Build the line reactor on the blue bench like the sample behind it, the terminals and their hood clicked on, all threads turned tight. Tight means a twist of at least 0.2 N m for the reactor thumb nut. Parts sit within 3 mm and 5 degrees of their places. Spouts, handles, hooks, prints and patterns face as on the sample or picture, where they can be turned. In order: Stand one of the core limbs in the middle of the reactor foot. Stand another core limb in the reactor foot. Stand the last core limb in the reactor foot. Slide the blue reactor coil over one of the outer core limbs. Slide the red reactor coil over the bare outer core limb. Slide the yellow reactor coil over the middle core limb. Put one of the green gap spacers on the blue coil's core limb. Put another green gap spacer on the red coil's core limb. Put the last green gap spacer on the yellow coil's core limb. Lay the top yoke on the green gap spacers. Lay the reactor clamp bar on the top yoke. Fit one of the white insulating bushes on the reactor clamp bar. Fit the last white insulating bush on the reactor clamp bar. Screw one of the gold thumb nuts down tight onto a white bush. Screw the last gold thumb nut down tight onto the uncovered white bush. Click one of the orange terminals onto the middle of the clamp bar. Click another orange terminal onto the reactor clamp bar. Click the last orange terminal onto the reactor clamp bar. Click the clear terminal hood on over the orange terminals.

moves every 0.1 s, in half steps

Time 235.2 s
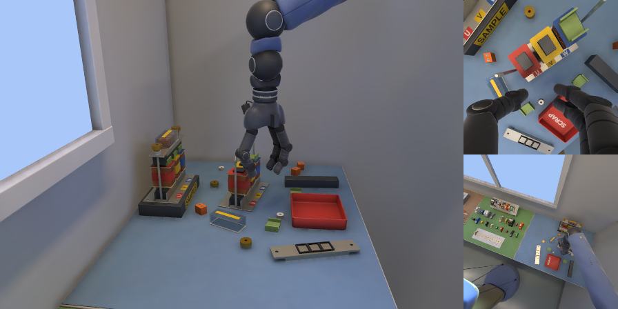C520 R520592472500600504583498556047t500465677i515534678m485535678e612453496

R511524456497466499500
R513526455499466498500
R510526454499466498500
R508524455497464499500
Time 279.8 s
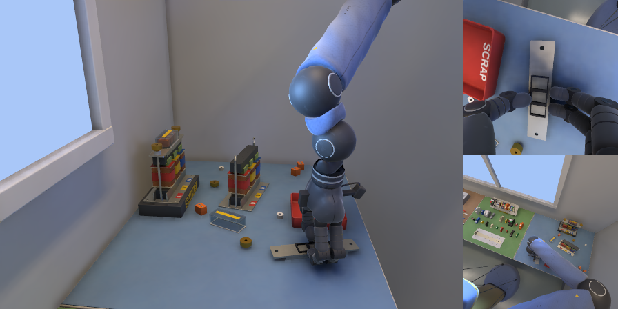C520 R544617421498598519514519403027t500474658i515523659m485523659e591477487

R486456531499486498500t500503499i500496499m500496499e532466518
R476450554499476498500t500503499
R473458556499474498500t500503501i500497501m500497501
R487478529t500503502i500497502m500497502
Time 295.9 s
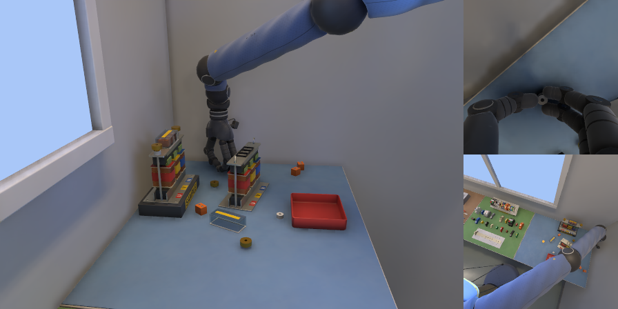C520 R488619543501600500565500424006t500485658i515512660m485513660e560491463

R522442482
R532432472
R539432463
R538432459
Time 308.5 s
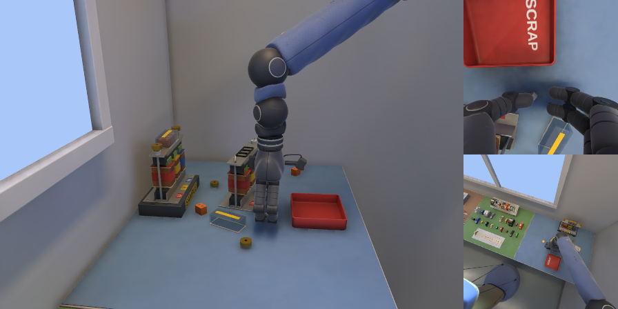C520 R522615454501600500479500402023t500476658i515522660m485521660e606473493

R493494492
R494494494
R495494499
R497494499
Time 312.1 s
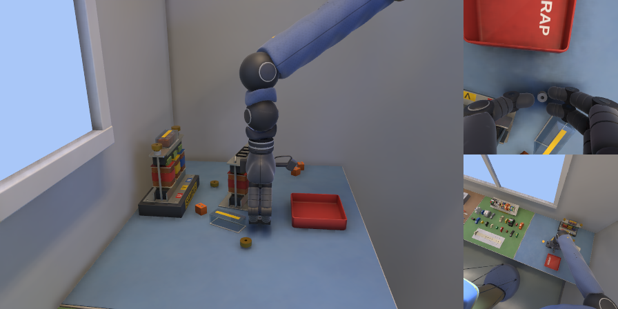C520 R517618456500600500492500400020t500478658i515521660m485520660e602474492

R502508499
R503508498
R503506498
R501502497
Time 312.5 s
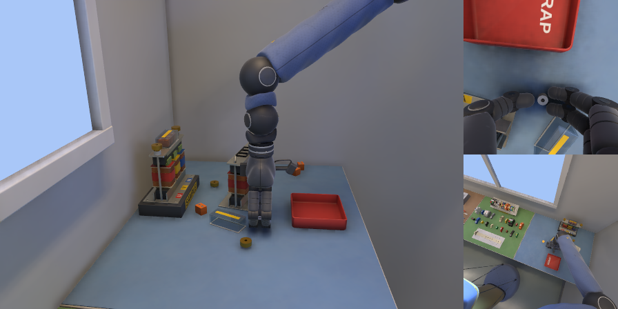C520 R517620456500600500492500400020t500478658i515521660m485520660e601475491

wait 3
Rt500504500i500495500m500495500
hold
hold
Rt500503500i500496500m500495500
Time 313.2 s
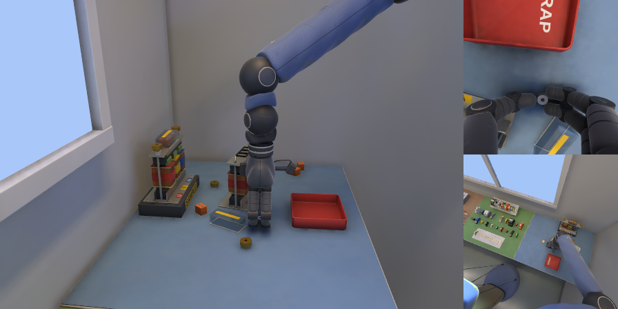C520 R517620456500600500492500400012t500482658i515516660m485516660e601475491

Rt500503501i500496501
Ri500496501m500496501
Rt500500501i500495500m500496500
Ri500499500m500499500
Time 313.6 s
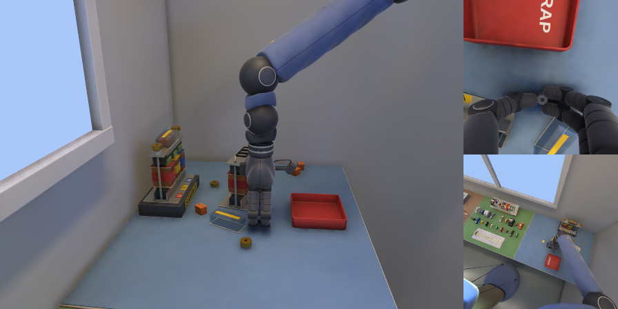C520 R517620456500600500492500400006t500484659i515513660m485512660e601475491

Rt500502499i500499499m500499499
Rt500503498i500499499
Rm500499499
Rt500503499i500498499m500498499
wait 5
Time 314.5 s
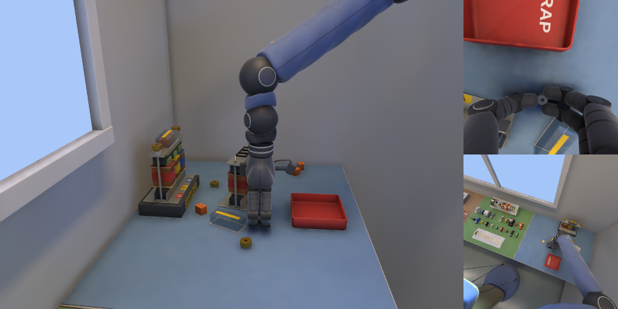C520 R517620456500600500492500400005t500484658i515513660m485512660e601475491

R502494499
R502490499
R501484497
R501468497
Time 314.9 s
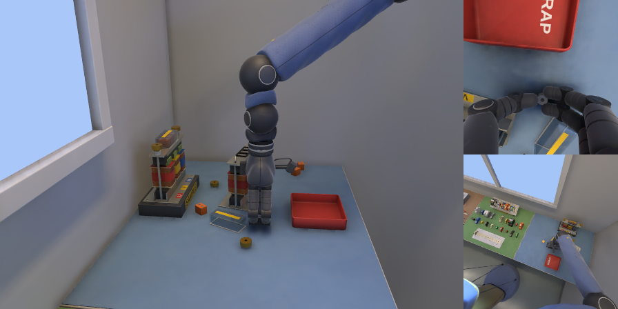C520 R517619456500600500492500400005t500484658i515513660m485512660e602474492

R498448501
R491426508500498500500e506468506
R488414514
R485408518
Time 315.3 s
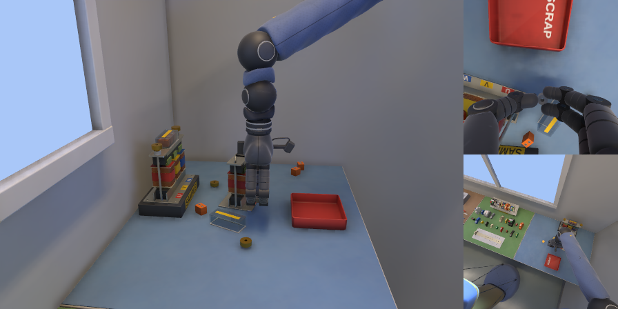C520 R515605458500600500492500400005t500484658i515513660m485512660e605468493

R483408519502498499500
R478412525
R472418531499496498500
R464432542e484470496
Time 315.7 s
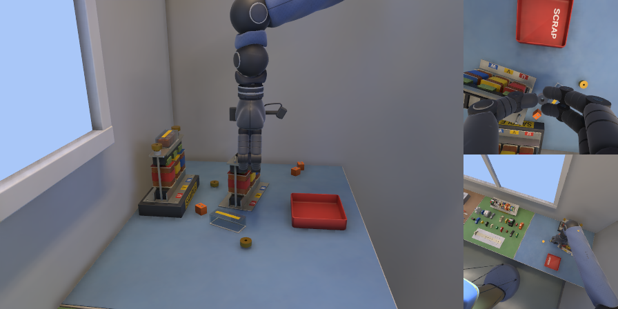C520 R510588464500600500494500400005t500484658i515513660m485512660e607461494

R457450549502496499500
R463480540
R477506528502498499500
R489510513
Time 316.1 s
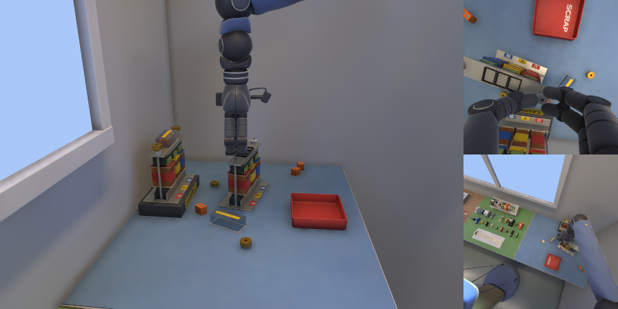C520 R502581474501600500497500400005t500484658i515513660m485512660e602458493

hold
hold
R502494496
hold
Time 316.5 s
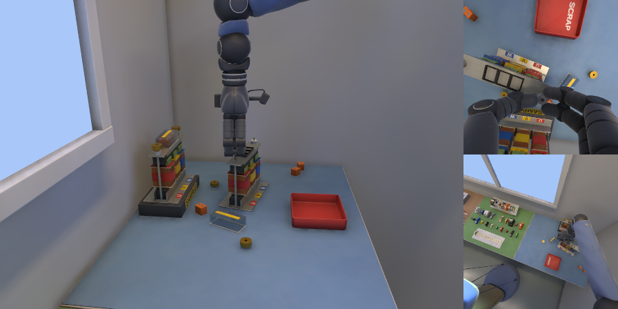C520 R502581475501600500497500400005t500484658i515513660m485512660e602458493

hold
R501500497
R501502497
R502504496
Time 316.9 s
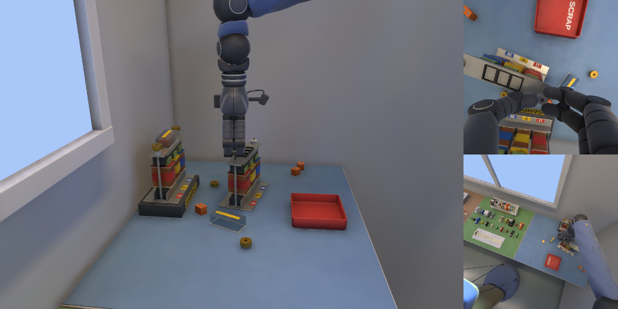C520 R501582475501600500497500400005t500484658i515513660m485512660e601459493

R503504498
R503504498
R502504496
hold
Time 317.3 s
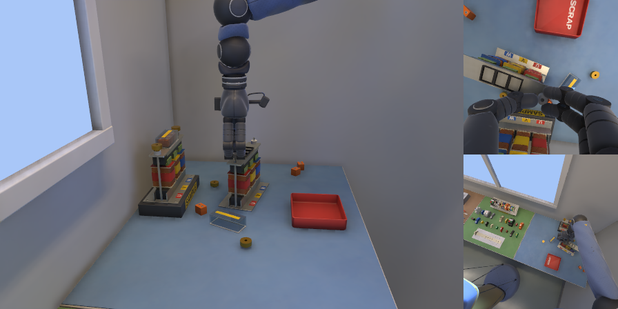C520 R501584475501600500497500400005t500484659i515513660m485512660e601459492

R501498497
hold
hold
R502504496
R502512496
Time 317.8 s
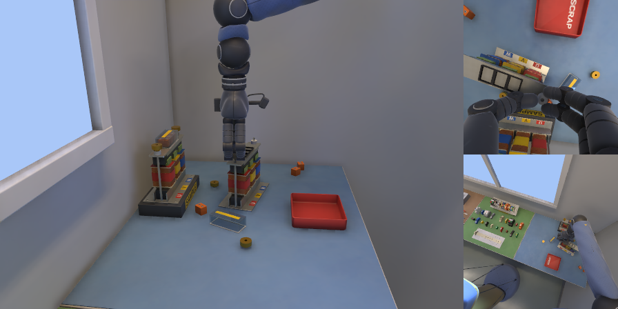C520 R501585475501600500497500400005t500484659i515513660m485512660e601460492

R501514497
R501510497
R502504499
R502500499
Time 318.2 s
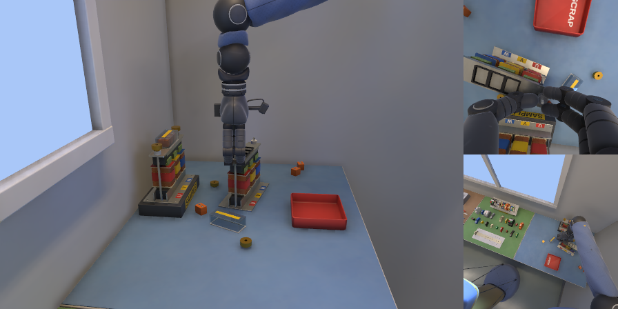C520 R501587475501600500497500400005t500485658i515513660m485512660e600461492

hold
hold
R503498498t500501500i500499500m500499500
R503496498t500500501i500499500m500499500
R502494499t500498500i500502500m500502500
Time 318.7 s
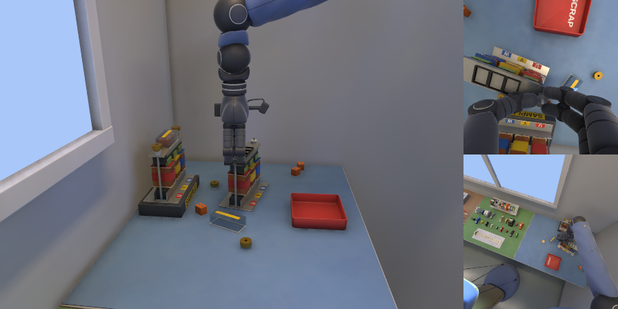C520 R501587475501600500497500400006t500484659i515513660m485512660e600461492

R502492499t500497500i500503500m500503500
R502492496t500496500i500504500m500504500
R502490496t500492500i500509500m500510500
R501490497t500491500i500511500m500512500
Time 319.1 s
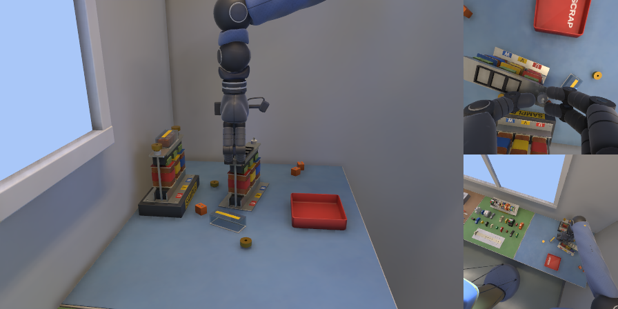C520 R501586475501600500497500400019t500478659i515519660m485519660e601461492

R501490497
R502484496m500505500
R500476500498498501500
R492470518498492501500
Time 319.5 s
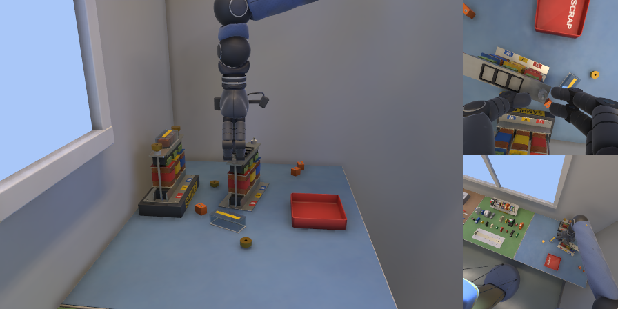C520 R501584475500600500497500400031t500473659i515526660m485526660e601460493

R482474541500486500500
R470494562502480499500
R461514579502474499500
R458532583500472500500e449510477
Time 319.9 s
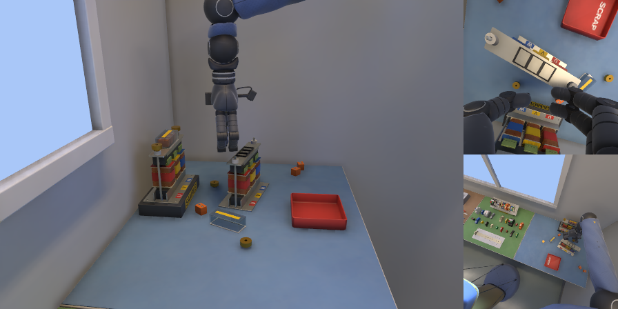C520 R495583488501600499513499401031t500472659i515526660m485526660e597459491

R463544578501474502500e448514475
R469560565504478502500e447530473
R477578551504484502500e446548472
R483586538501488502500e448556468
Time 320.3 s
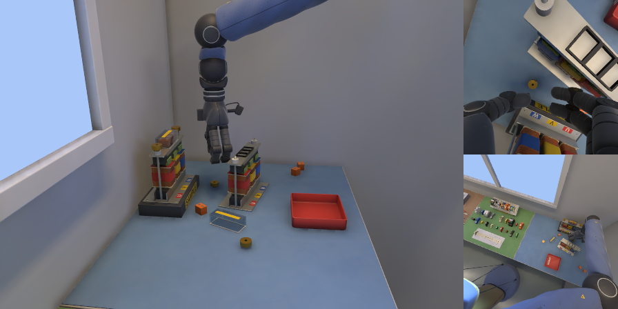C520 R487599505501600499530499405031t500472659i515526660m485526660e585464485

R487588529501490502500e452560466
R491574520504492502500e459552471
R495554512504494502500e470542476
R500526504e477530485
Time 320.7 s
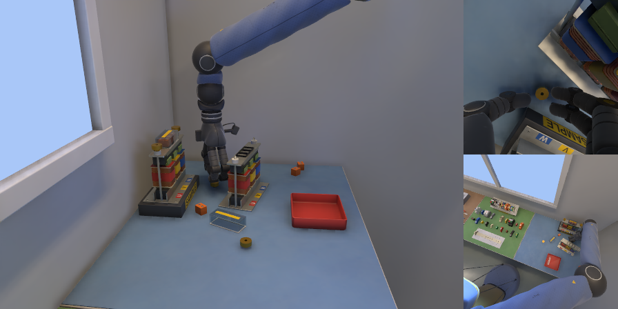C520 R485614510501600500535499406031t500472659i515526660m485526660e578474480

R503506498e488516491
hold
R502496496
R501500497
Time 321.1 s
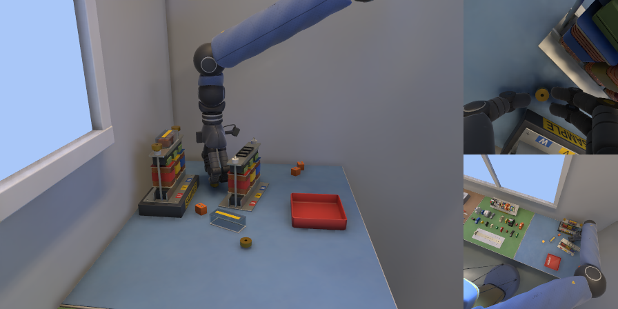C520 R485615509500600500535500406031t500472659i515526660m485526660e578474480

R501508497
R502514496
R502518496
R502516496
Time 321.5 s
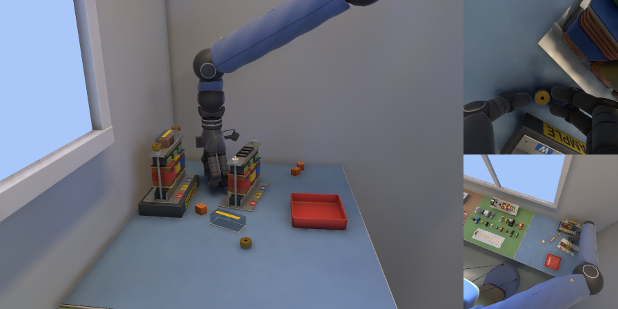C520 R485619509500600500535500406031t500472659i515526660m485526660e577477479

R503510498500500500500
R503504498
R502500496
hold
hold
